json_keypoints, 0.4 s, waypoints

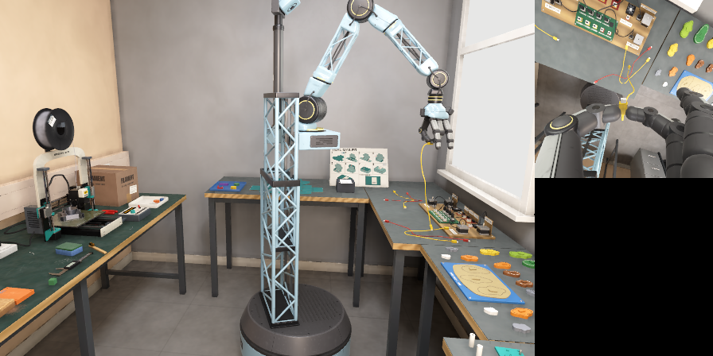R 542 -286 438, -2 0 -100, 2 -100 0, 6, tips 0 -17 159, 30 95 176, 0 13 160, -30 95 176. Base. Camera -506 -1774 635, 19 96 -21, 98 -19 0
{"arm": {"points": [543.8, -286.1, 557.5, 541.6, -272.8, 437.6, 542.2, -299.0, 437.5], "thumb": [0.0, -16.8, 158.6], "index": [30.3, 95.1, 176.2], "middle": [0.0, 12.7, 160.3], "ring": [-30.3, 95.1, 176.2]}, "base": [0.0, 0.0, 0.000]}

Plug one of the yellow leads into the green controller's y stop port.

{"arm": {"points": [543.7, -286.1, 557.6, 541.6, -275.9, 437.6, 542.1, -295.9, 437.6], "thumb": [0.0, -7.9, 153.4], "index": [30.3, 95.6, 175.5], "middle": [0.0, -0.3, 153.2], "ring": [-30.3, 95.5, 175.5]}}
